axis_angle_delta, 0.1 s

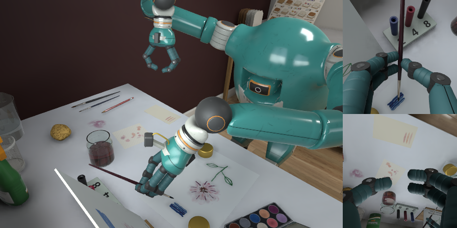R 464 -222 211, 12 5 -99, -42 91 0, 22, tips 0 -20 130, 12 19 130, -12 19 131. L 756 66 99, 49 -37 -79, -61 -79 -1, 1, tips 0 10 145, 12 -9 147, -12 -8 146. Base. Camera 966 380 536, -57 -62 -54, -74 67 1

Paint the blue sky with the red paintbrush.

right position: 0.0 -0.1 0.0; rotation: 0.86 -0.52 0.02 0.1; gripper: 2.2; thumb: 0.0 0.0 0.0; index: 0.0 0.0 0.0; middle: 0.0 0.0 0.0
left position: 0.4 -3.2 1.6; rotation: -0.60 -0.66 -0.45 1.1; gripper: 0.0; thumb: 0.0 -1.4 -0.6; index: 0.0 1.2 -0.5; middle: 0.0 1.2 -0.5
base: 0.0 0.0 0.0
